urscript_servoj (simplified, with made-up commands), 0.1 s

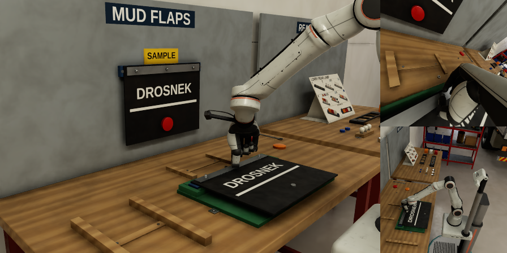R joints -6 16 116 -65 46 86, 623 -46 43, 0 0 -100, 60 -80 0, 3, tips 25 48 155, 26 84 157, 9 62 103, -14 57 92, -30 56 83. Torso joints 508. Base. Camera -71 893 460, 68 -70 -23, -72 -70 1
servoj([-0.0983, 0.2744, 2.0237, -1.1326, 0.8084, 1.4981])
rq_move(249)
set_thumb([0.025, 0.048, 0.155])
set_index([0.026, 0.084, 0.157])
set_middle([0.009, 0.062, 0.103])
set_ring([-0.014, 0.057, 0.092])
set_little([-0.030, 0.056, 0.083])
set_torso([0.508])
set_base([0.000, 0.000, 0.0000])

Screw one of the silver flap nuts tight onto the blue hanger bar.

servoj([-0.0236, 0.2068, 2.1191, -1.1054, 0.5050, 1.3239])
rq_move(253)
set_thumb([0.024, 0.050, 0.154])
set_index([0.026, 0.085, 0.157])
set_ring([-0.014, 0.058, 0.092])
set_base([0.000, 0.000, -0.0001])
